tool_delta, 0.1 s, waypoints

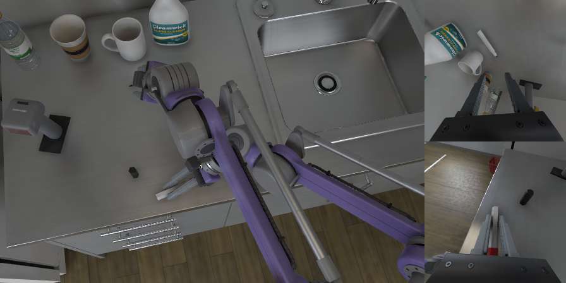R -85 930 225, -69 66 -30, -40 0 91, 17. L -151 788 446, -41 79 46, -18 42 -89, 45. Camera 945, 2 93 36, 100 -2 0

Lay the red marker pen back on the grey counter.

R500500500500500500483 L501500499
